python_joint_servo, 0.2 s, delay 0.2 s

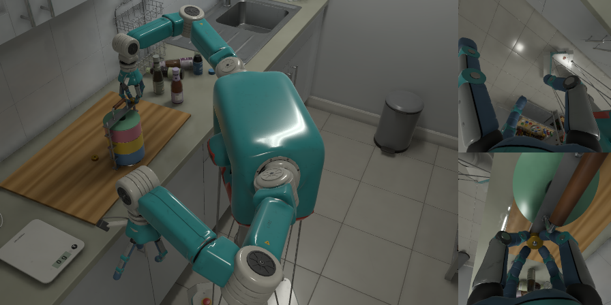R joints 69 92 -60 116 102 -90 98, 383 -405 230, 0 -1 -100, 53 -85 1, 24, tips 0 -19 123, 19 0 124, 0 18 123, -18 0 123. L joints 78 87 -52 119 -70 101 5, 363 344 300, 0 0 -100, 67 -74 0, 43, tips 0 28 123, 96 0 109, 0 -28 123, -96 0 108. Torso joints 522. Base. Camera 319 1006 1167, -16 -74 -66, -98 19 2
right.servo_j([1.206, 1.614, -1.040, 2.017, 1.784, -1.574, 1.711])
right.gripper.move(0.024)
right.move_thumb(0.000, -0.019, 0.123)
right.move_index(0.019, 0.000, 0.124)
right.move_middle(0.000, 0.018, 0.123)
right.move_ring(-0.018, 0.000, 0.123)
left.servo_j([1.356, 1.516, -0.913, 2.073, -1.215, 1.765, 0.090])
left.gripper.move(0.043)
left.move_thumb(0.000, 0.028, 0.123)
left.move_index(0.096, 0.000, 0.109)
left.move_middle(0.000, -0.028, 0.123)
left.move_ring(-0.096, 0.000, 0.108)
torso.move(0.522)
base.move(0.000, 0.000, 0.000)

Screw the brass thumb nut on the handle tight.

right.servo_j([1.201, 1.616, -1.042, 2.019, 1.781, -1.568, 1.710])
right.gripper.move(0.005)
right.move_thumb(0.000, -0.001, 0.114)
right.move_index(-0.007, 0.000, 0.108)
right.move_middle(0.000, -0.008, 0.108)
right.move_ring(0.007, 0.000, 0.109)
left.move_middle(0.000, -0.029, 0.123)
left.move_ring(-0.096, 0.000, 0.109)
